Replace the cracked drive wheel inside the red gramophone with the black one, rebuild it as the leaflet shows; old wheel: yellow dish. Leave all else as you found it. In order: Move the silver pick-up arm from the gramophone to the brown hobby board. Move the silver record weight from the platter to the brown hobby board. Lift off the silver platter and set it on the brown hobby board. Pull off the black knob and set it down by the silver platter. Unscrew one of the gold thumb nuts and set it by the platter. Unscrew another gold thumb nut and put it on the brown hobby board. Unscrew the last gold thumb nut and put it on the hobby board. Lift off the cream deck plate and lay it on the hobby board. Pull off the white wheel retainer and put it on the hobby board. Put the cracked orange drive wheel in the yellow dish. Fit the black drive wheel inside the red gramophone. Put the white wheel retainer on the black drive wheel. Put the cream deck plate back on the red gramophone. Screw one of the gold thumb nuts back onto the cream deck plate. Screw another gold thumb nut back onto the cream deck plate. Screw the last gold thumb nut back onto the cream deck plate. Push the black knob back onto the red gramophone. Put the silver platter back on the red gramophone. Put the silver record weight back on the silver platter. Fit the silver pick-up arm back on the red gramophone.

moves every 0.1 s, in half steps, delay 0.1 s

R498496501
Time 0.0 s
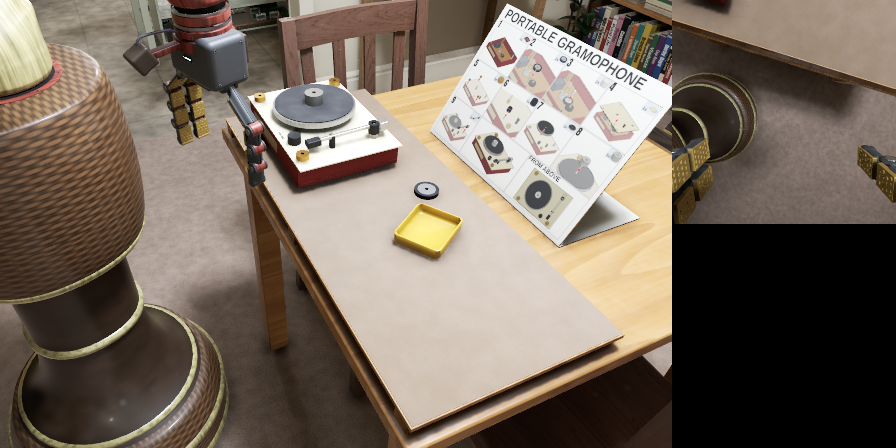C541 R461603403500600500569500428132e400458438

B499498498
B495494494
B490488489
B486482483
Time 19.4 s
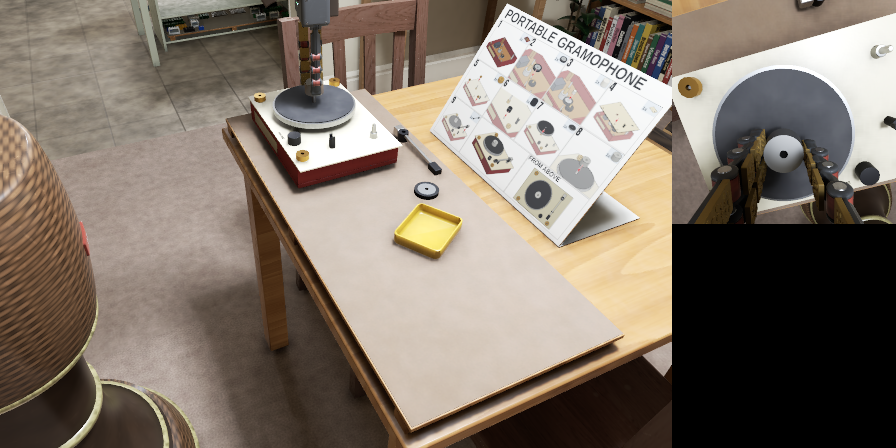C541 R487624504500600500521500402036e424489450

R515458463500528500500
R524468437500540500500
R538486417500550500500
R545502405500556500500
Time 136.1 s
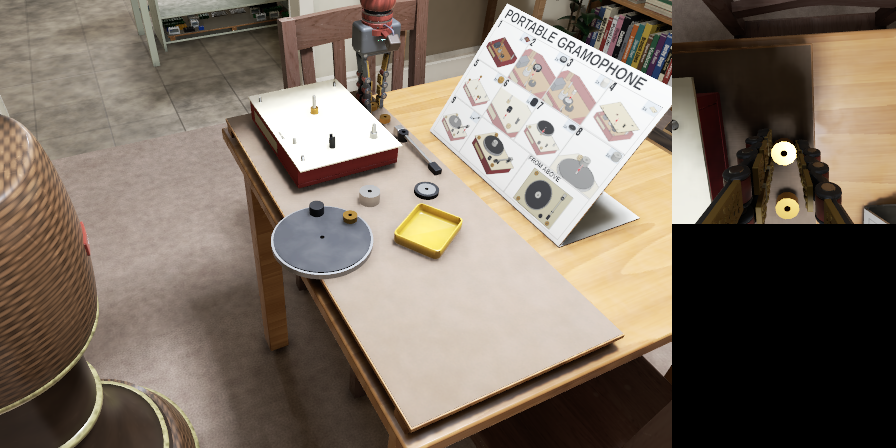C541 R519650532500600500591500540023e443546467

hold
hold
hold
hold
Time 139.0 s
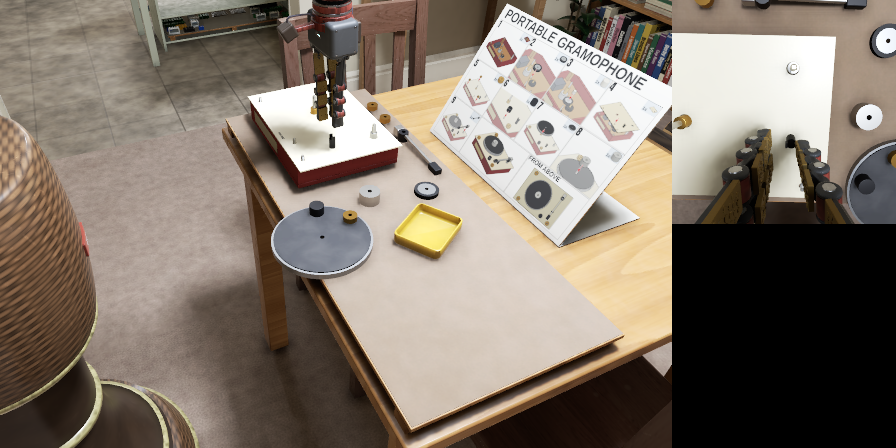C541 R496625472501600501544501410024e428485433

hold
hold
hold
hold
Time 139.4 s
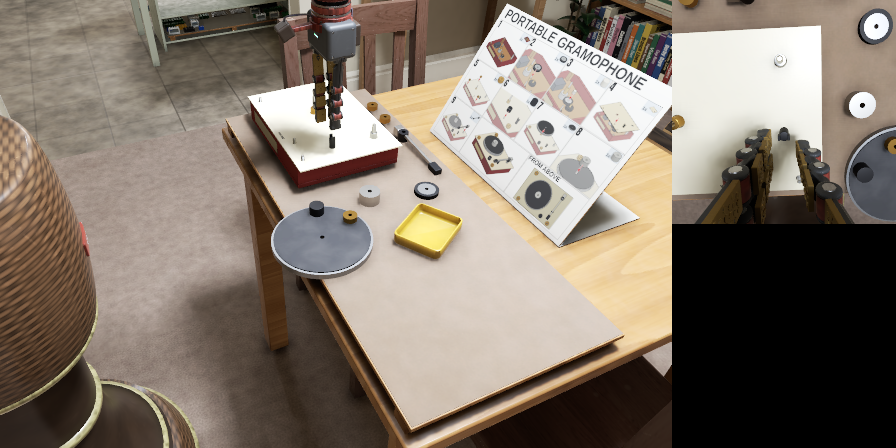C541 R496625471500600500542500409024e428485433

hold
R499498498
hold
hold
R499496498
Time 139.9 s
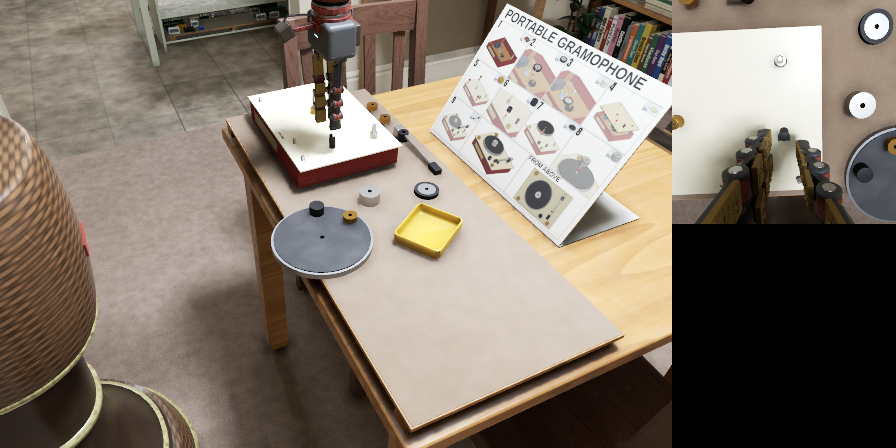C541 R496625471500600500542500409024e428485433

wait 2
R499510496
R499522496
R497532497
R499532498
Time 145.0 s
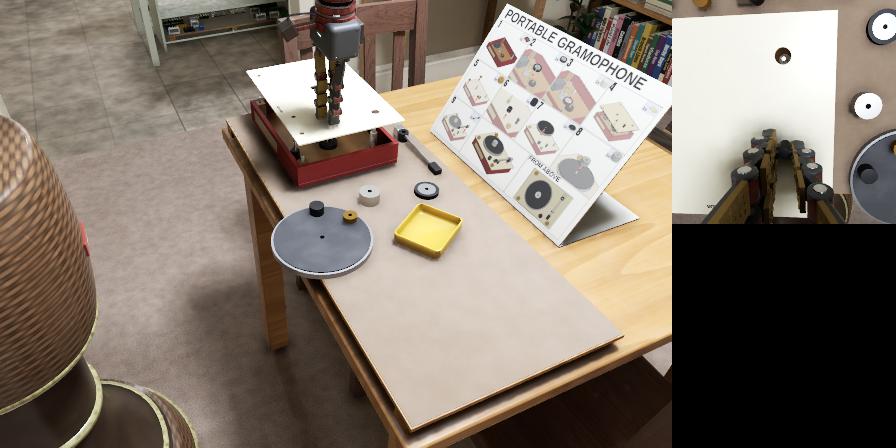C541 R496623470496600507543508410013e429484430

R500484494504502501500
R501474489504506501500
R505472480506512500500
R509476471505514503500
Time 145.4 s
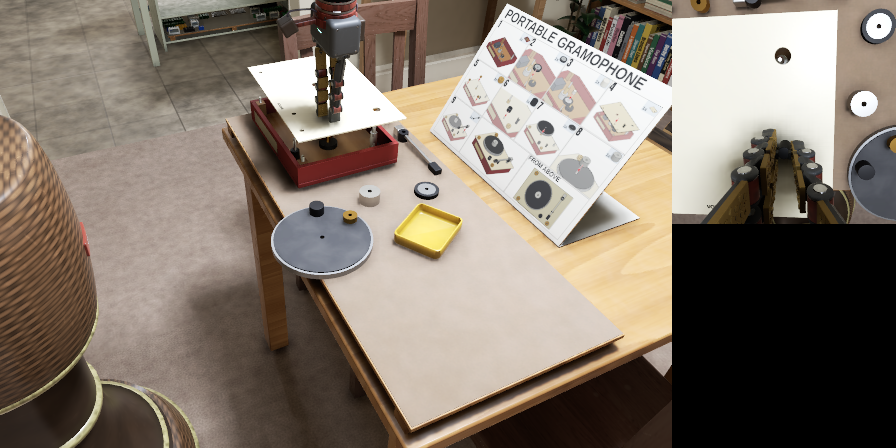C541 R496620469497600508539509408013e428482428

R512482459503518503500
R516486452502520501500
R517492441502524499500
R521494432502528499500
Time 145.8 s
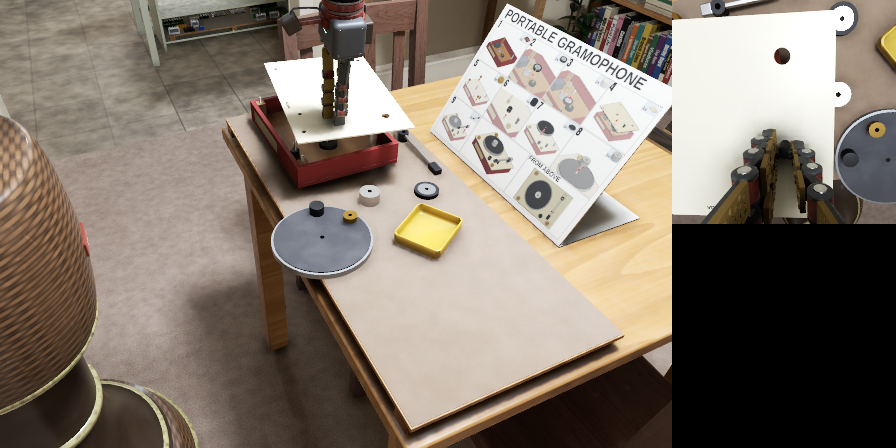C541 R499618461497600508527509404013e428481425

R523496423502532499500
R527500416502536499500
R528504412502536499500
R527508410502538499500
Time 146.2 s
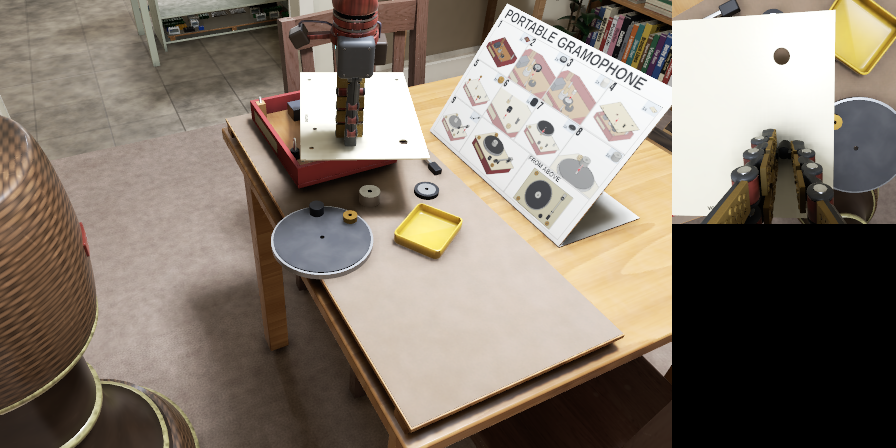C541 R505619444499600508502508400013e430480417

R527508410500538500500
R528510412500538500500
R528510414501538498500
R526514414501538498500
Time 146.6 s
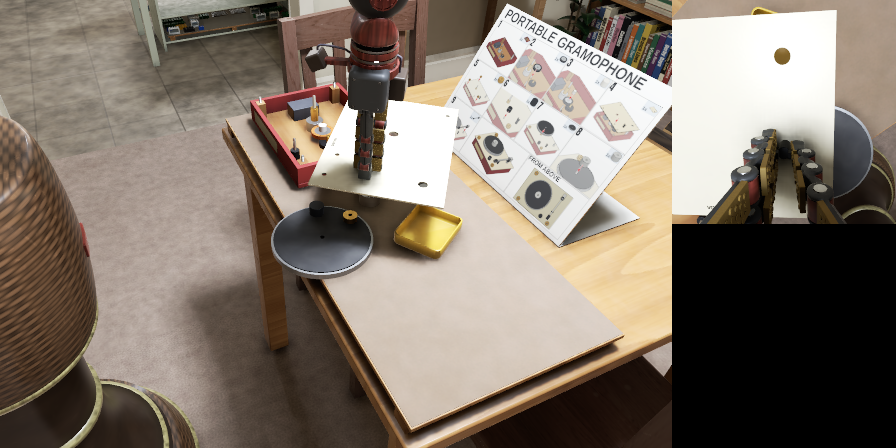C541 R511623426499600507474507404013e434482408

R524514413501538498500
R526516414501538498500
R527516416501538498500
R525520417501536498500
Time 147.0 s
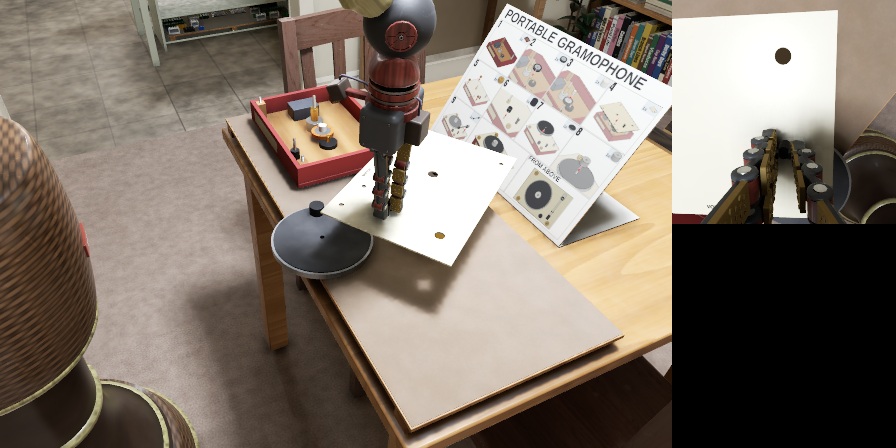C541 R518628405501600507445506417013e440487397

R525522417501536496500
R524522419501538496500
R523524425501536496500
R521524432501532496500
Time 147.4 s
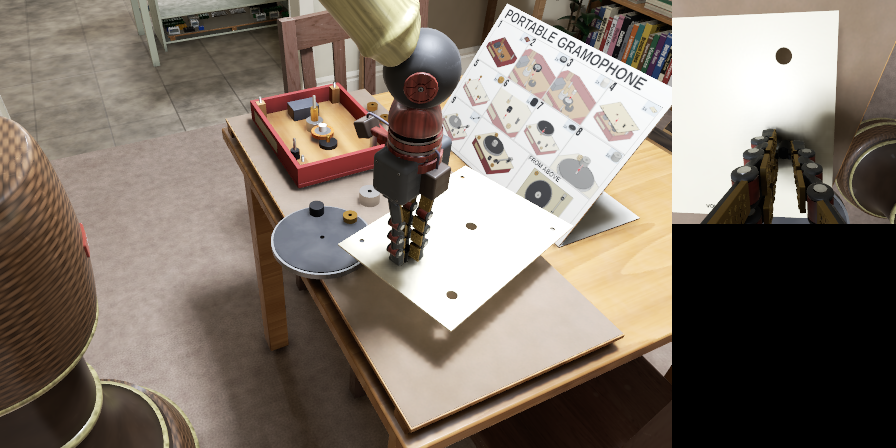C541 R523633389502600506427506432013e444492390

R517524441501528496500
R514522453500524494500
R511522464500520494500
R507522473501518496500
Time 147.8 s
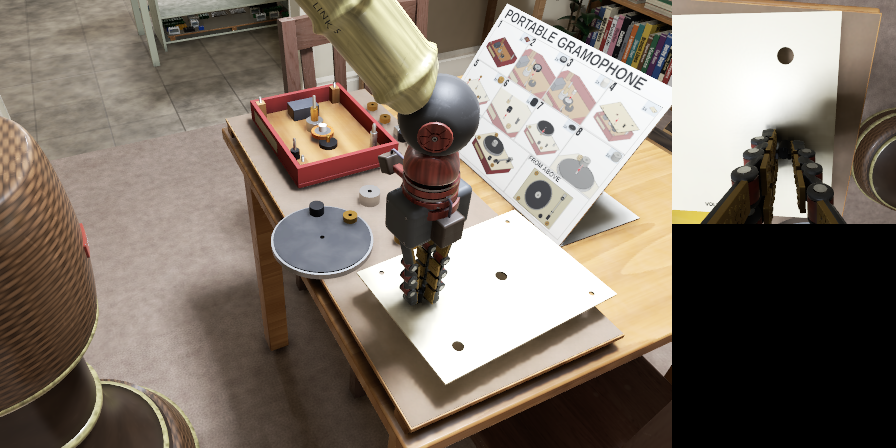C541 R527640377504600506415507448013e448498383

R504524484501514496500
R502526491501508496500
R497524497501504496500
R498520501
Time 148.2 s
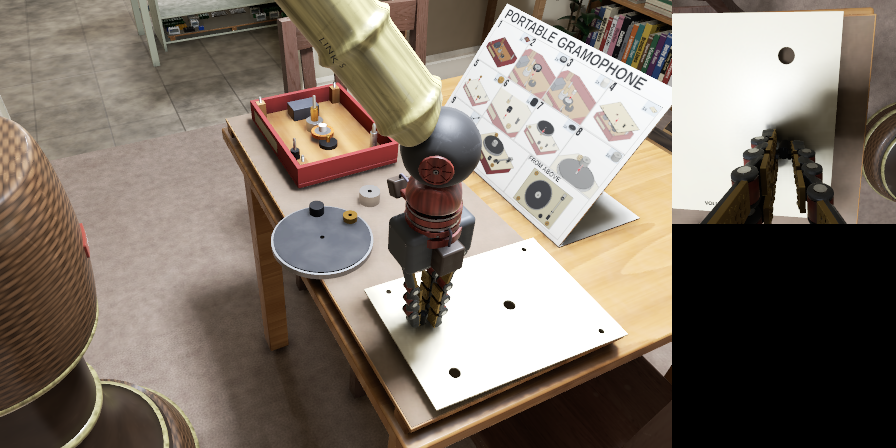C541 R528647374504600506410507456013e450503381

R498514501
R496508501499500496500
hold
hold
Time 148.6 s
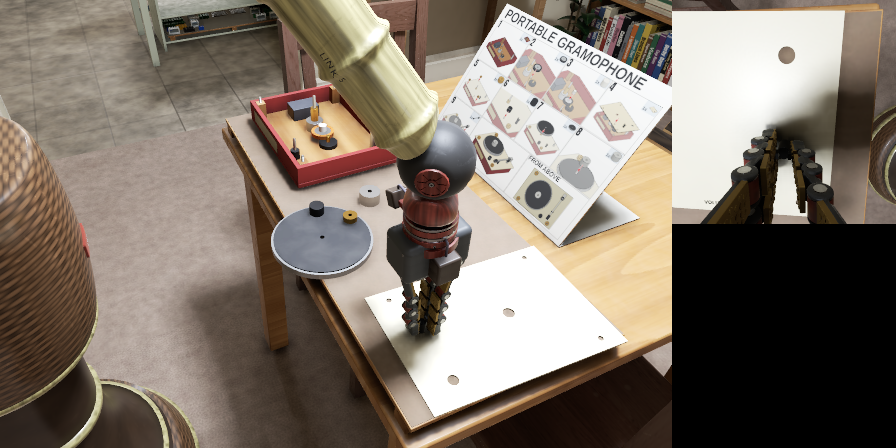C541 R528650374505600505410507457013e451506381

R499500502497502505500
R499502502491504511513
R499502502492502508500
R499500502497500503500
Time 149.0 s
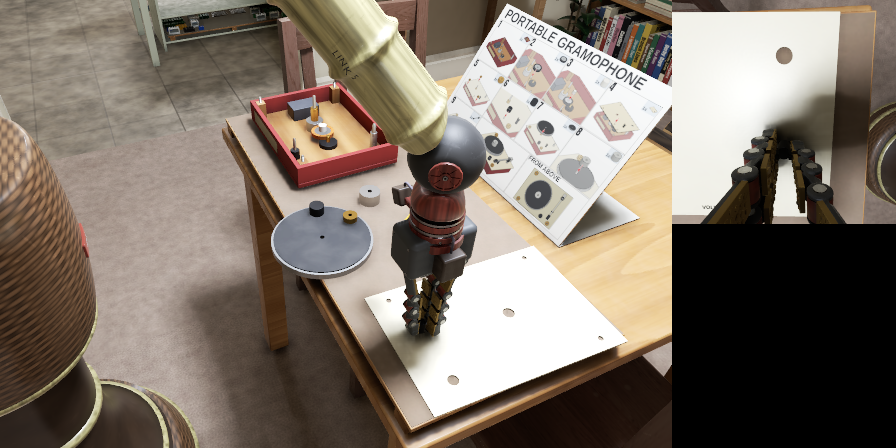C541 R528650374500600501409501458013e453507382

hold
hold
R496498501
hold
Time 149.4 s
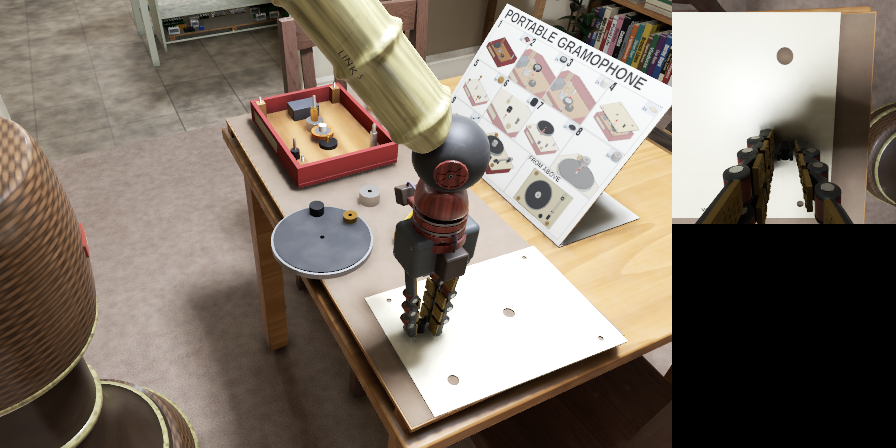C541 R528650374500600501409500458025e454508382

hold
hold
hold
R496480501
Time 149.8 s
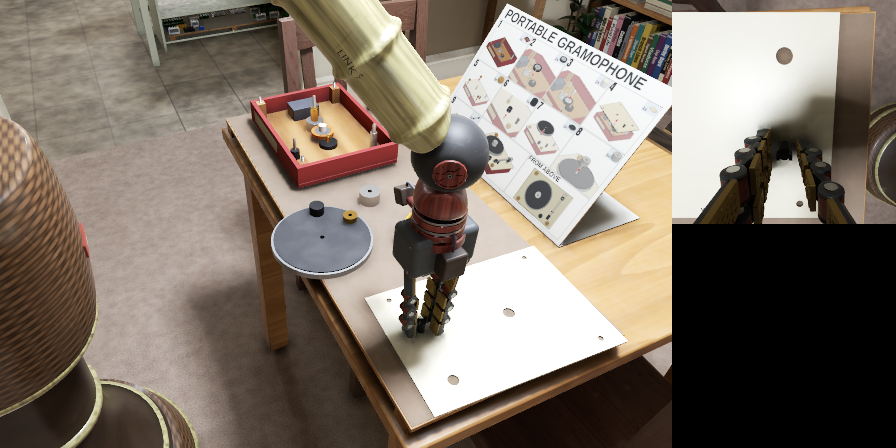C541 R528650374500600501409500458026e454508383

R496462501
R498444501
R495442505
R491450521
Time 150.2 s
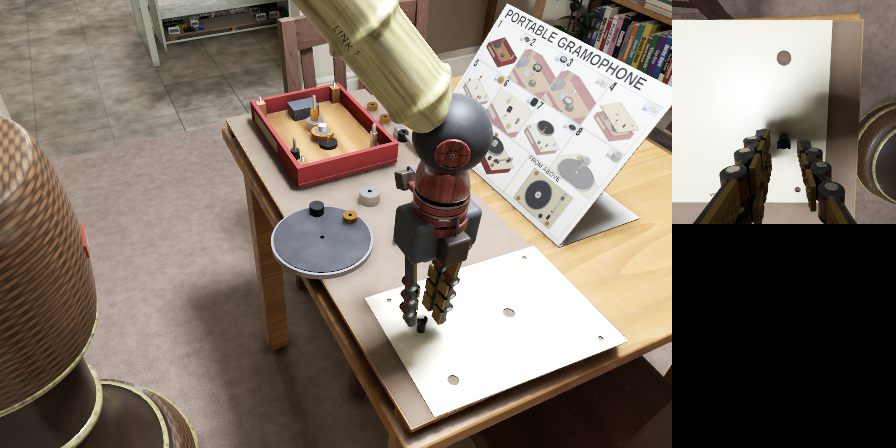C541 R528641374500600501409500458026e450502383

R485464543
R478474572
R471480593
R466484605
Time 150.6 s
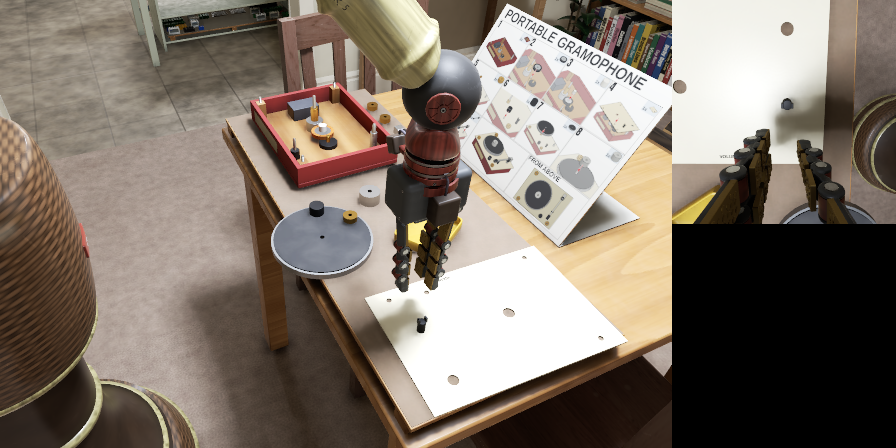C541 R525636385500600501409500458026e448497388

R464486605
R464488605
R466492605
R467492606
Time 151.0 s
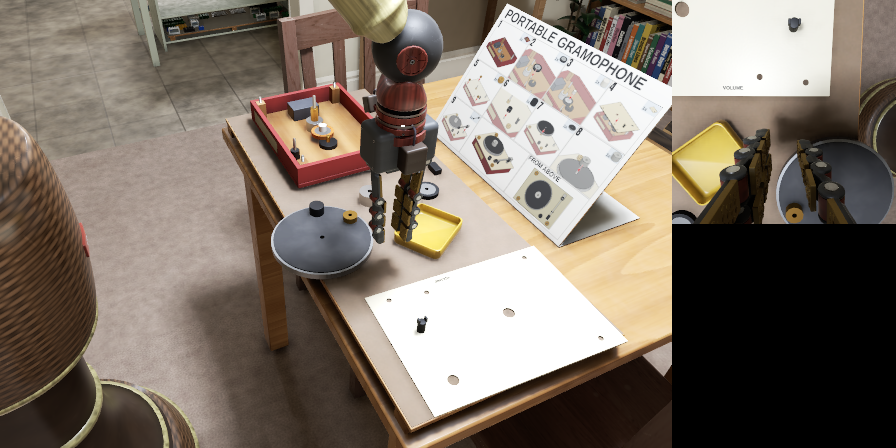C541 R518634407500600500409500458026e444492400

R467492606
R465494607
R465494607
R467494606
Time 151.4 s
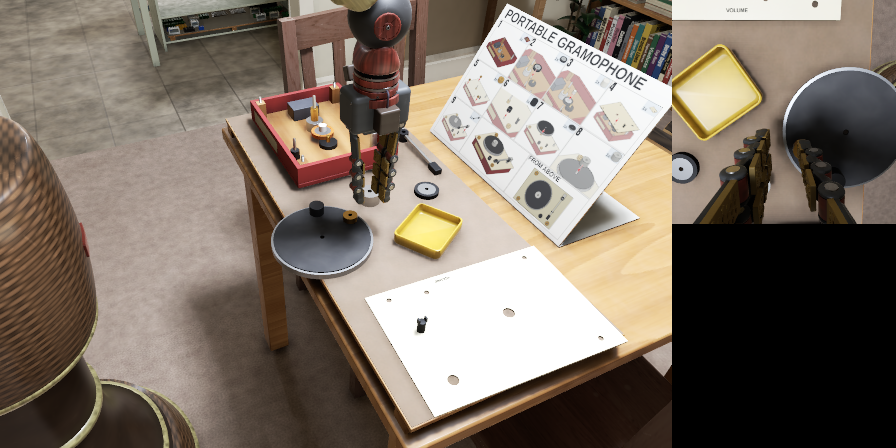C541 R511633430500600500409500458026e440489412

R467494606
R466496605
R466496605
R466494605
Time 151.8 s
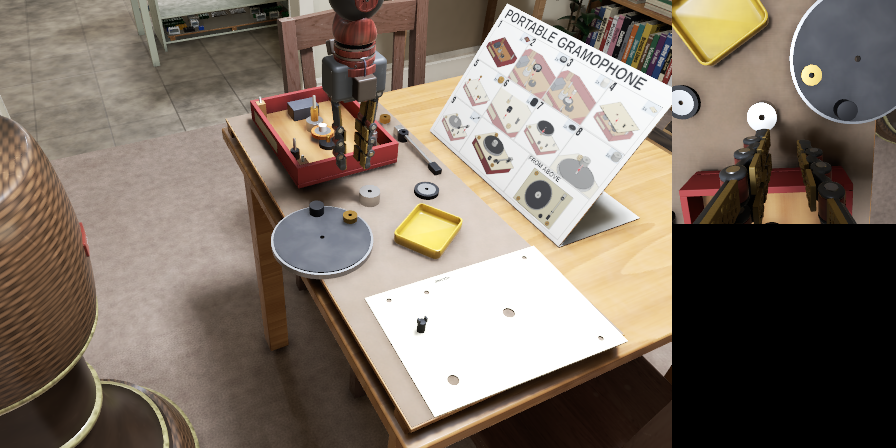C541 R504633453500600500409500458026e436489424

R466494605
R466494605
R468494602
R469492598
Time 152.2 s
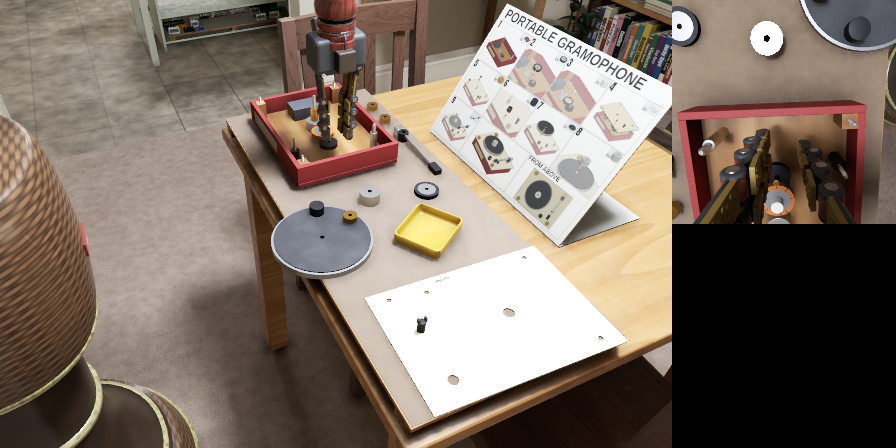C541 R497632476500600500409500458026e432490436

R472492588502502499500
R477494566
R485494543
R493494521
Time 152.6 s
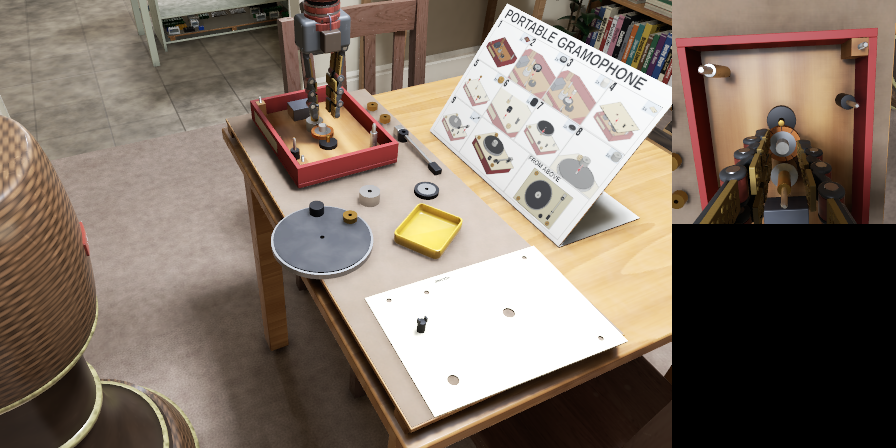C541 R491632494500600500409500458026e428493446

hold
hold
hold
R499512496
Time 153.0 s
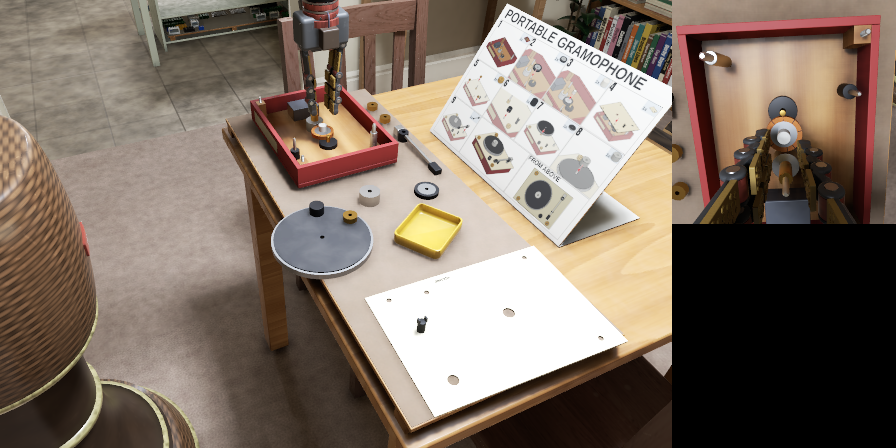C541 R491632494500600501409500458026e428493446

R499526496
R499532496
R501528498500500500500
R499524496
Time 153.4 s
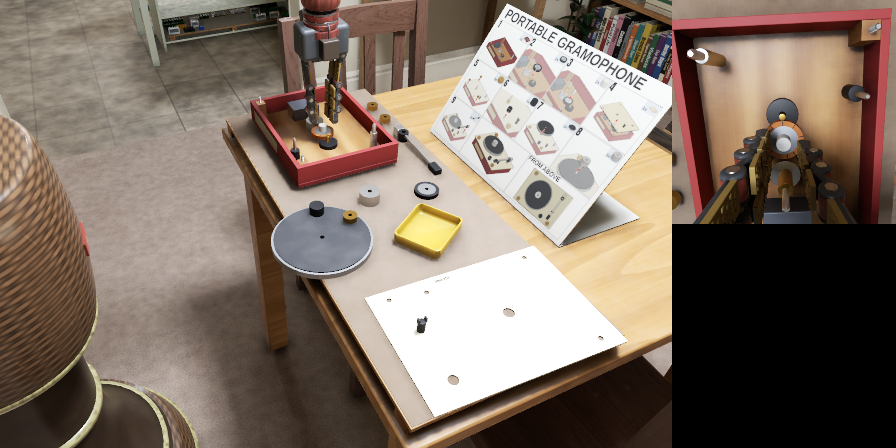C541 R491637494500600501409500458026e430496447

R497522497
R497512497
hold
hold
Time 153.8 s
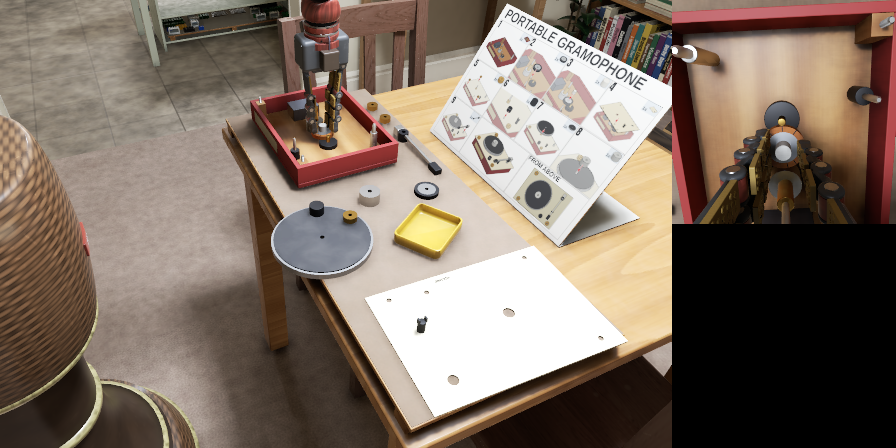C541 R491642494500600500409500458026e431499449

R499496498500500500474
R499496498
hold
hold
hold
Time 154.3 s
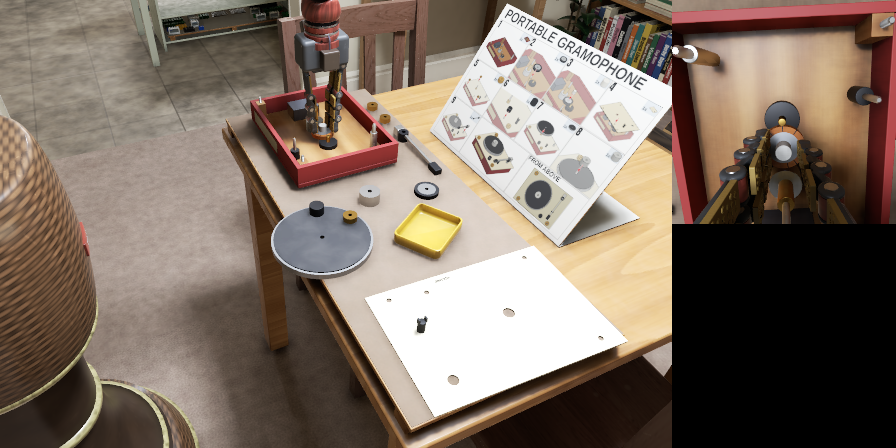C541 R491642494500600500409500458026e431499449

hold
hold
hold
R499494498
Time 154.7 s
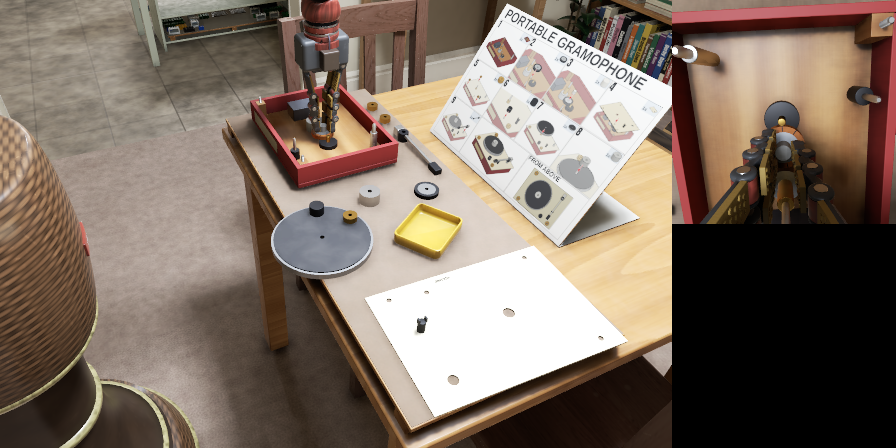C541 R491642494500600500409500458014e431499449

R499486498
R499478498
R499472496
R499476496
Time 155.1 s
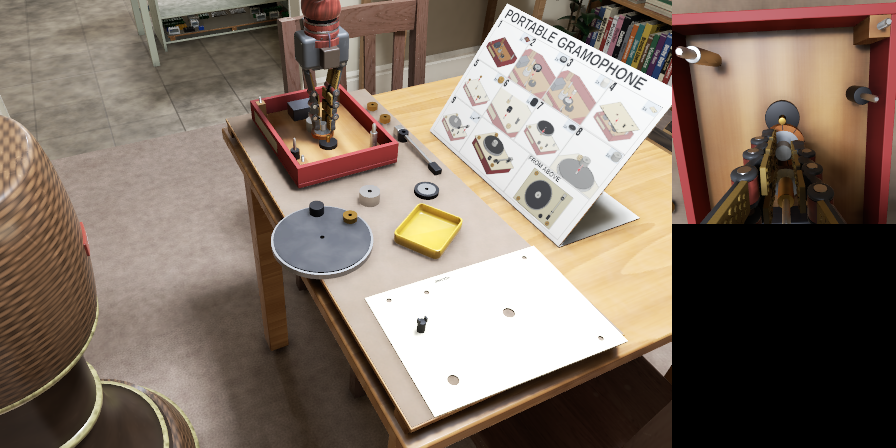C541 R491640494500600500409500458014e431498448

R499484498
hold
hold
hold
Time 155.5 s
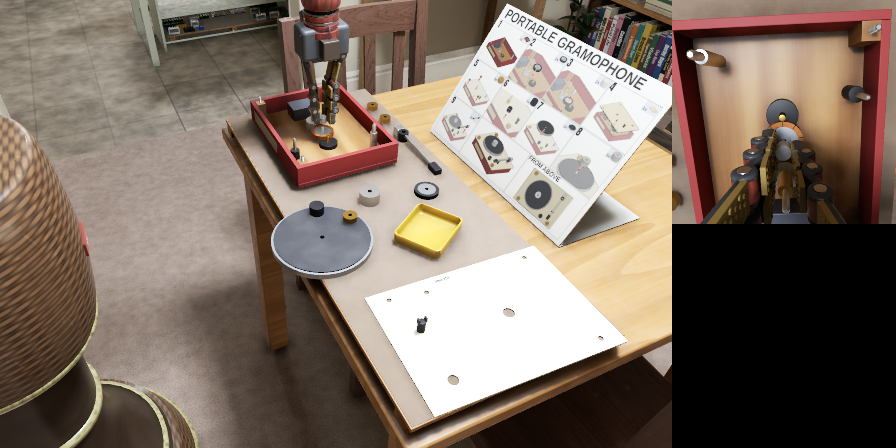C541 R491637494500600500409500458014e430496448

R499478496
R502458493500502500500
R519446480500506500500
R540450464500510500500
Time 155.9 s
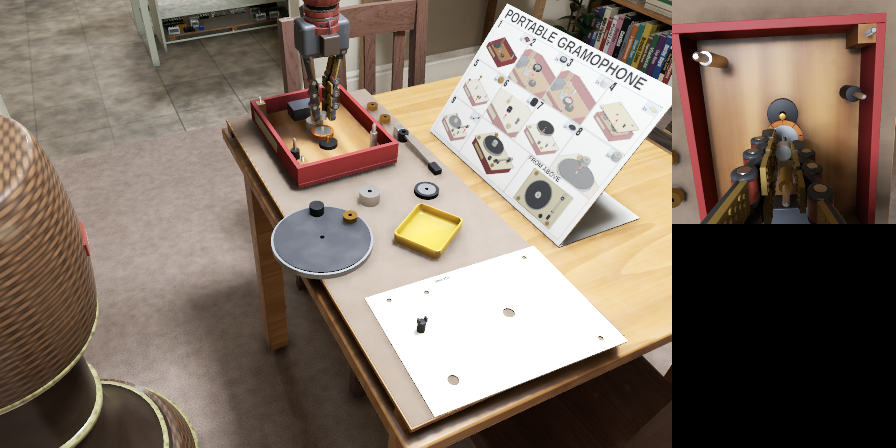C541 R492633494500600500409500459014e429494447

R566464447500512500500
R582480434500514500500
R588496426500514500500
R588504426500514500500
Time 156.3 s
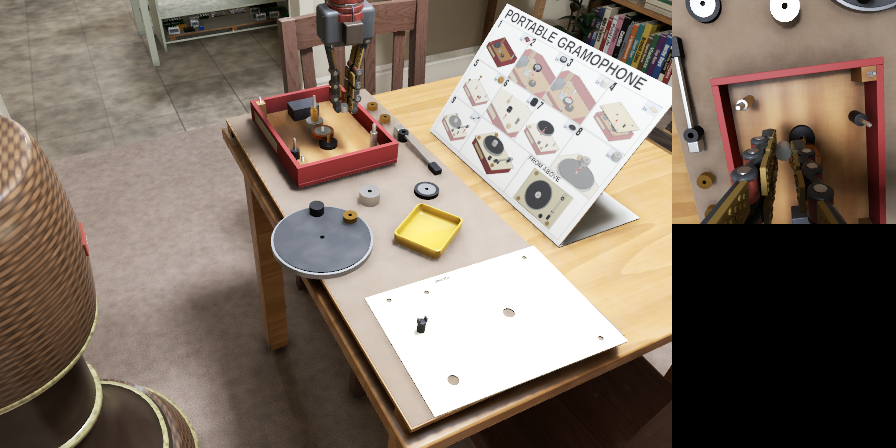C541 R507626482499600501405500468014e436494438

R586510427500516500500
R586514429499516498500
R584520429499516498500
R584524429499514498500
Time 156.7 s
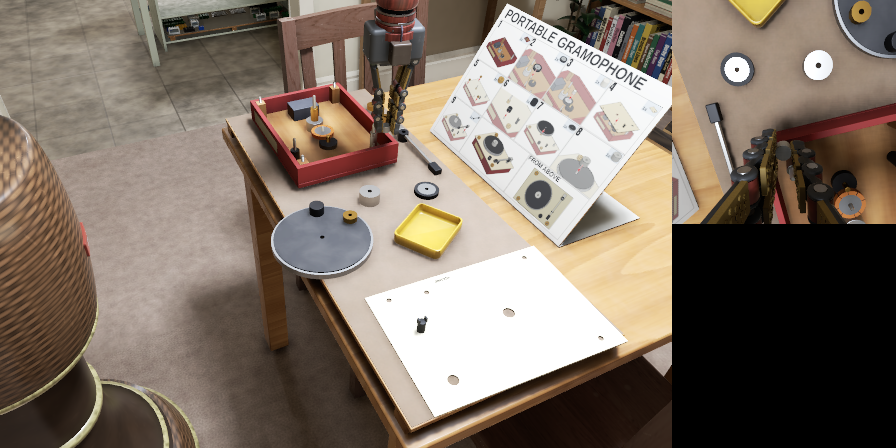C541 R523628469499600501402499478014e444501433

R582530430499514498500
R581536432499514496500
R578546435499516496500
R573550441499516498500
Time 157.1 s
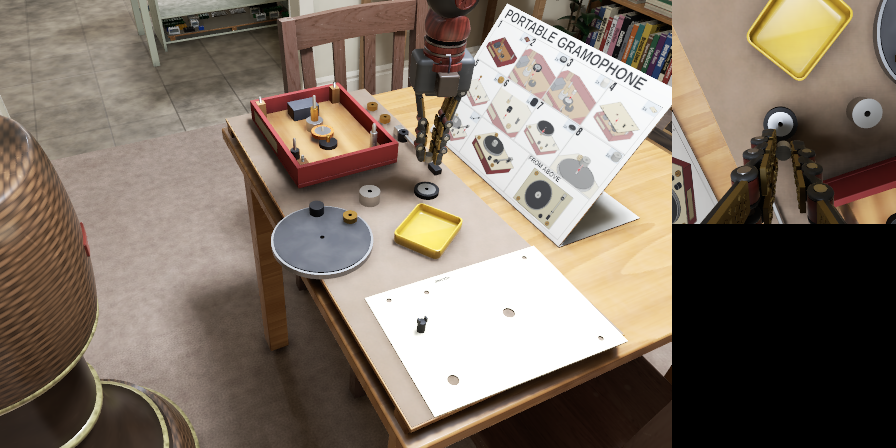C541 R542635455499600500401499489013e455514426

R552556455501512498500
R532554473501508498500
R511540489499506496500
R499522498
